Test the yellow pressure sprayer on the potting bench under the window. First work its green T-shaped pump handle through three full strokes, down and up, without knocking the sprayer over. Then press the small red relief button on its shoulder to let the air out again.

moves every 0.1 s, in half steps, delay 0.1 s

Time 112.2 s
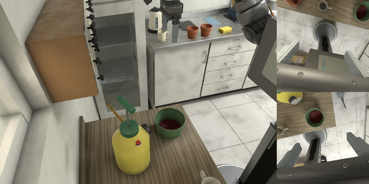C540 R526588442500600500478500598110e573518486 L592569352500600500478500597110e624509296

hold
R490506487498498504500
R476518468495494511500
R457530447491490520500
R445540431486486527500
R436544421485484531500
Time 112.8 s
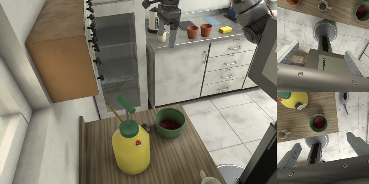C540 R521592435491600496473501596110e570520485 L592569352500600500478500597110e624509296

R434546415485482531500e447544493
R434546415484482532500
R434544415484482532500
R434544415484484532500
R434542414484484532500
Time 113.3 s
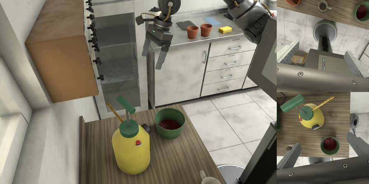C540 R504603414467593481458504591110e558530483 L592569352500600500478500597110e623509296

R434544414486484533500e458542467
R434544414486482533500e458544465
R440540420485484531500e461546468
R447534430486486527500e465546474
R456528445488488523500e470540479
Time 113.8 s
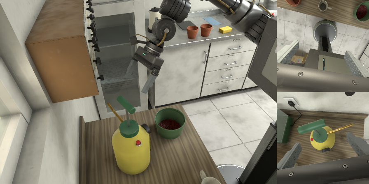C540 R489614394449578465445502584110e547541474 L592569352500600500478500597110e624509296

R468520458492490518500e477532484
R480512474495494511500
R492504488498498506500
R499500497
hold
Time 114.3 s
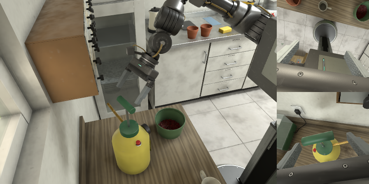C540 R483618386443571458441500581110e542547470 L592569352500600500478500597110e623509296

hold
R499516482500498500500
R493536465
R475560450
R454570450e472552443
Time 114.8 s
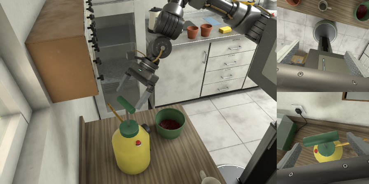C540 R482622382443571458440500580110e541550467 L592569352500600500478500597110e623509296

R449568457e476552444
R457554469
R472536479
R483522489
R492508494
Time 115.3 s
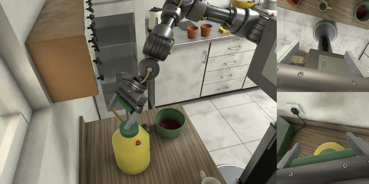C540 R472636373444571458440500580110e535561455 L592569352500600500478500597110e623509296

hold
hold
R500500500500500500460
R500500500500500500460
R500500500500500500460
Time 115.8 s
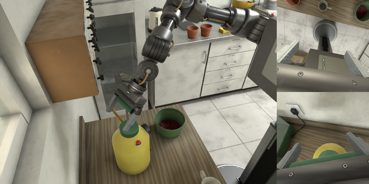C540 R471637373444571458440500580110e535563454 L592569352500600500478500597110e623509296

R500500500500500500460
R500500500500500500460
R500500500500500500490
R500500500500500500490
R500500500500500500490
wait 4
R500514500
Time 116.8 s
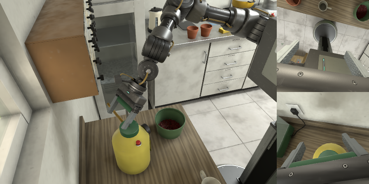C540 R471637373444571458440500580089e535563454 L592569352500600500478500597110e623509296

R500534500
R500566500
R500592500
R500608500
R500608500
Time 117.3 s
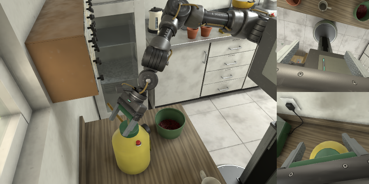C540 R471649373443571458440500580089e533570454 L592569352500600500478500597110e623509296

R500588500
R500562500
R500538500
R500520500
R500496500
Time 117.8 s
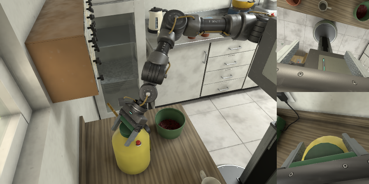C540 R471663373443571458440500580089e531582453 L593569352500600500478500597110e623509296

R500468500
R500428500
R500394500e511430509
R500386500e514426508
R500398500e515434506
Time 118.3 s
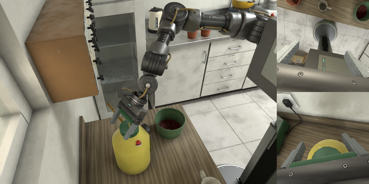C540 R471649373444571458440500580089e532575455 L592569352500600500478500597110e624509296

R500424500e511452505
R500452500
R498494499
R498530499
R498570499
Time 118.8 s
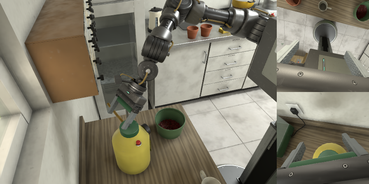C540 R472637373444571458440500580089e534565455 L592569352500600500478500597110e623509296

R498608499e485566494
R500626500e487572490
R500622500
R500600500
R500574500
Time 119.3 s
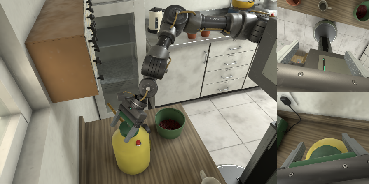C540 R471659373444571458440500580089e531578454 L593569352500600500478500597110e623509296

R500550500
R500532500
R500502500
R500470500e503472503
R498428499e508444508
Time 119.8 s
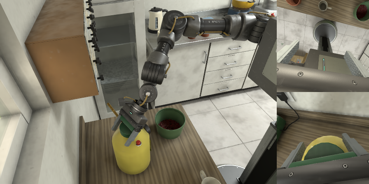C540 R472663373444571458440500580089e531583453 L592569352500600500478500597110e624509296

R498392499e512424507
R500386500
R498396499
R498426499
R498456499
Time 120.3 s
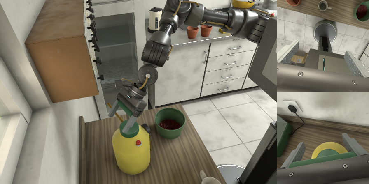C540 R472640373444571458440500580089e533569455 L592569352500600500478500597110e624509296

R498496499 L500500500
R498532499e495516496
R498574499e490542493
R498618499e484570491
R498642499e483586489
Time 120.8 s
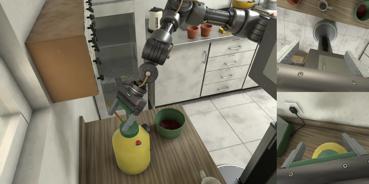C540 R472642373444571458440500580089e534568455 L593568352500600500478500597110e623509296

R498638499
R500614500
R500586500
R500562500
R498544499
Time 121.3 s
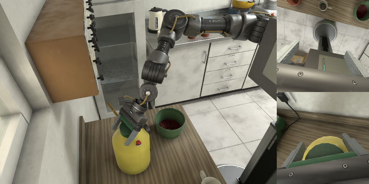C540 R472663373443571458440500580089e531583453 L593568352500600500478500597110e624509296

R500506500
R498470499e504470506
R498428499e506446507
R499390497e512424507
R500384500e513428510
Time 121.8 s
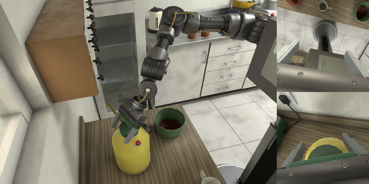C540 R471655373444571458440500580089e531579454 L591569352500600500478500597110e624509296

R498396499e514436508
R498426499e512454507
R498456499e507472503
R498480499
hold
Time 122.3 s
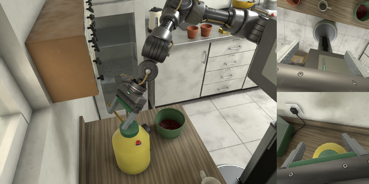C540 R472637373444571458440500580089e534566456 L592569352500600500478500597110e624509296

hold
R498494499499500502521
hold
hold
hold
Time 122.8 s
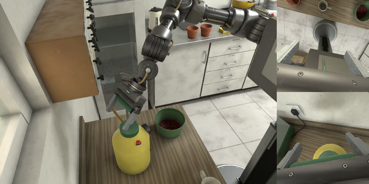C540 R471636373443570457440500580110e534565456 L592569352500600500478500597110e623509296

R504504502
R519510512502500501500
R537520525505502504500
R559532529505504509500
R573542522507506509460e501500503
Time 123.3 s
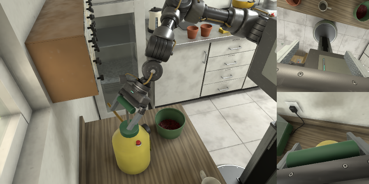C540 R476639376442570459441497580110e534565458 L592569352500600500478500597110e623509296

R581550499509506510460e501500468
R579550477510506513460e496520444
R574548464510506513460e493536430
R560538465509506510460e497534425
R544524473509504510460e501528431
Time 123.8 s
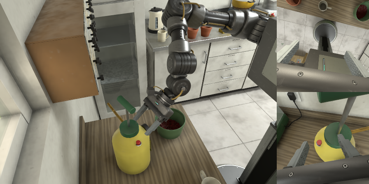C540 R495650373433566467446486583063e534569451 L592569352500600500478500597110e624509296

R532516481507504509460e501532446
R518506493504502506460e499526471
R508502497e500510489
R500500500
hold
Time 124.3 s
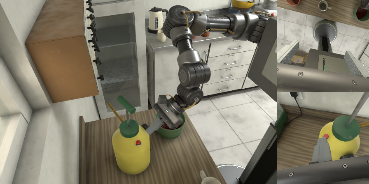C540 R501653370429564471448480583000e534574440 L592569352500600500478500597110e624509296

hold
R484514496500502500500
R470526489
R459538485
R457538484
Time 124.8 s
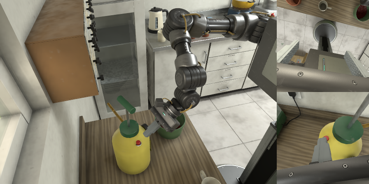C540 R497656368429564472449480584000e533577440 L592569352500600500478500597110e624509296

R464534487
R473524491500500500500
R487520495e500512494
R496524498e499514493
R502530501e499520497
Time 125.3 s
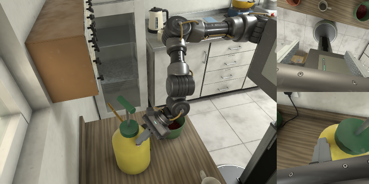C540 R490664366429564472449480584000e533583438 L592569352500600500478500597110e624509296

R504536502e497526497
R501534503e500516494
Re500510496
hold
hold
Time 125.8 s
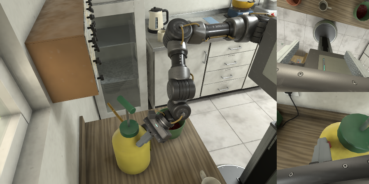C540 R490666365427562471449480584000e533586437 L593569352500600500478500597110e624509296

hold
hold
hold
hold
hold
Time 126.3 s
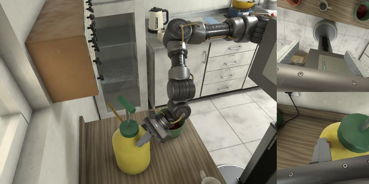C540 R490666365427562471449480584000e533586437 L593569352500600500478500597110e624509296

hold
hold
R498496506
R500474506
R506462502
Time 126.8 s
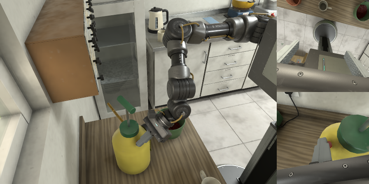C540 R490665365428563471449480584000e533585438 L593569352500600500478500597110e624509296

R516456494501502498540
R534454471501502498540e512468462
R548454449500500500540e518468442
R553458436500500500540e523472436
R549462436500500500540e525476435
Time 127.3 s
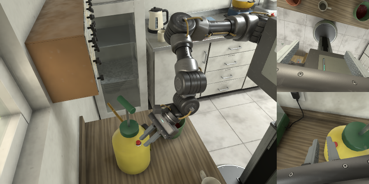C540 R497654359429564472449480584026e535578433 L592568352500600500478500597110e623509296

R538470446500500500540
R529476462500500500540
R517486481500500500540
R507494494500500500533
hold
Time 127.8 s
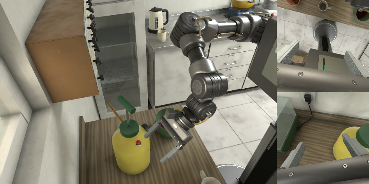C540 R505648349429564472449480584098e539574421 L592569352500600500478500597110e624509296

hold
hold
hold
hold
hold
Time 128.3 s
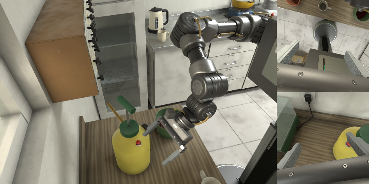C540 R505648348429564472449480584110e540574420 L592569352500600500478500597110e624509296

hold
hold
hold
hold
hold
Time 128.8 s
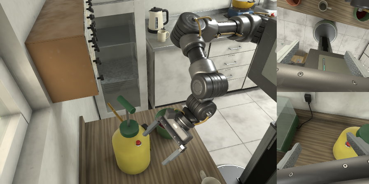C540 R505648349429564472449480584110e540574420 L592569352500600500478500597110e624509296

done
